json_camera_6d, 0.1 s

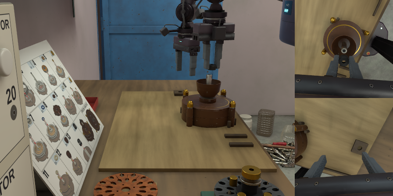R 140 -104 1190, 0 96 29, -42 -27 87, 85. L 191 -99 956, 0 96 29, 97 -8 24, 23. Base. Camera 1214, 0 -96 -29
{"right": {"position": [0.140, -0.104, 1.190], "rotation": [-0.909, 0.126, -0.398, -0.417, -0.265, 0.869], "gripper": 0.085}, "left": {"position": [0.191, -0.099, 0.956], "rotation": [-0.250, -0.279, 0.927, 0.968, -0.077, 0.238], "gripper": 0.023}, "base": [0.000, 0.000, 0.000]}

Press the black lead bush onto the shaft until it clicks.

{"right": {"position": [0.140, -0.104, 1.190], "rotation": [-0.909, 0.126, -0.398, -0.417, -0.265, 0.869], "gripper": 0.085}, "left": {"position": [0.191, -0.099, 0.956], "rotation": [-0.251, -0.281, 0.927, 0.968, -0.076, 0.239], "gripper": 0.013}, "base": [0.000, 0.000, 0.000]}
